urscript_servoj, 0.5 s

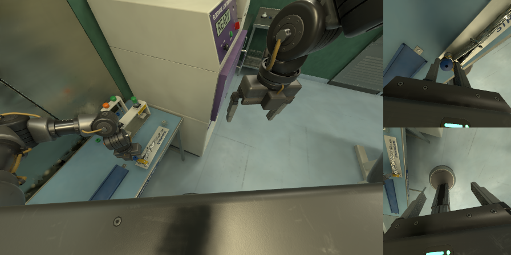R joints 128 32 -89 141 -76 36 -156, 340 -184 1337, 0 0 -100, 0 -100 0, 110. L joints 68 45 -101 116 -72 -25 164, 384 286 956, 0 0 -100, 10 -99 0, 35. Torso joints 941. Camera 120 -4 1624, 55 -3 -83, -6 -100 0
servoj([2.2305, 0.5542, -1.5523, 2.4592, -1.3288, 0.6293, -2.7214]) # right
rq_move(0) # right
servoj([1.1814, 0.7814, -1.7548, 2.0183, -1.2613, -0.4405, 2.8649]) # left
rq_move(175) # left
set_torso([0.941])

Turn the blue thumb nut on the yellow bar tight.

servoj([2.2307, 0.5558, -1.5522, 2.4603, -1.3288, 0.6294, -2.7218]) # right
servoj([1.1811, 0.7833, -1.7558, 2.0203, -1.2609, -0.4412, 2.8594]) # left
rq_move(212) # left
